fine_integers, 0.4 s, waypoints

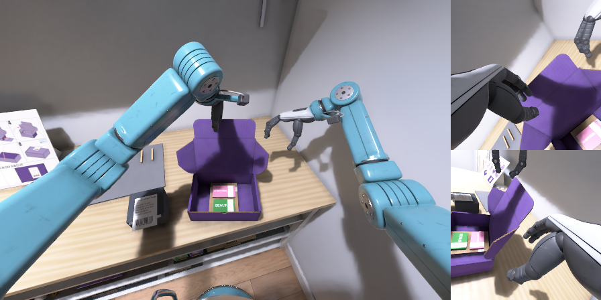R 558 -186 1032, -23 29 -93, 61 79 9, 72, tips 15 3 124, 21 90 126, 4 90 125. L 540 27 1119, 1 1 -100, -100 8 -1, 24, tips 15 -27 124, 21 -66 125, 4 -66 125. Base. Head 0 46. Camera 128 0 1428, 70 0 -72, 0 -100 0
55783,-18568,103205,-8866,-26717,-2916,7173,1490,344,12431,2101,9018,12565,403,9017,12511,53957,2703,111853,-21202,22939,31,2431,1517,-2691,12448,2116,-6638,12517,405,-6607,12518,0,0,0,5,8016

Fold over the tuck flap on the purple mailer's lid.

55706,-18533,103269,-8941,-26771,-2883,7161,1508,423,12426,2098,9054,12560,407,9056,12511,58458,705,111353,-22618,22759,1052,1895,1523,-3079,12399,2116,-6478,12517,406,-6502,12482,-2,35,1,46,8054
